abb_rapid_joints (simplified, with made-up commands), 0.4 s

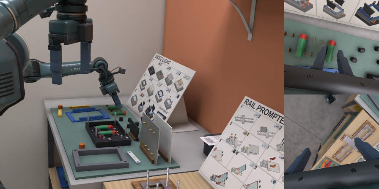R joints 143 59 -103 109 -53 112 -100, 332 -270 409, 0 0 -100, 43 90 0, 110. L joints 5 65 5 82 -119 71 5, 457 602 60, 41 11 -91, 26 -97 0, 28. Torso joints 400. Base. Camera 421 -1160 620, 8 96 -28, 100 -7 4
T_ROB_R: MoveAbsJ [143.2,58.6,-102.8,109.0,-52.6,111.7,-100.2], v10, fine, tool0;
T_ROB_R: g_MoveTo 110.0;
T_ROB_L: MoveAbsJ [4.6,64.9,5.4,81.5,-118.5,70.8,5.1], v10, fine, tool0;
T_ROB_L: g_MoveTo 28.4;
Set_torso [400.3];
Set_base [0.0,0.0,0.0];

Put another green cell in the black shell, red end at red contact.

T_ROB_R: MoveAbsJ [143.1,58.7,-102.8,109.2,-52.7,111.6,-100.2], v10, fine, tool0;
T_ROB_L: MoveAbsJ [4.3,61.6,4.3,79.1,-120.9,67.8,3.5], v80, fine, tool0;
Set_torso [401.5];
